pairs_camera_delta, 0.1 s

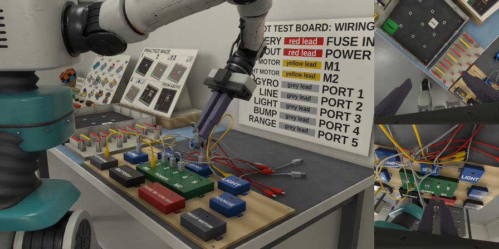R 35 18 843, -51 85 -16, 63 23 -74, 13. L -353 -256 1137, 1 97 25, 100 1 -4, 128. Base. Camera 364, 0 -97 -25

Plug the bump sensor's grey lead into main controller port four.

R: position x=-14 y=+18 z=-4 rotation rx=-4.9 ry=-0.4 rz=+2.4 grip=-13 | L: position x=+0 y=+0 z=+0 | base forward=+0 left=+0 turn_left=+0.0
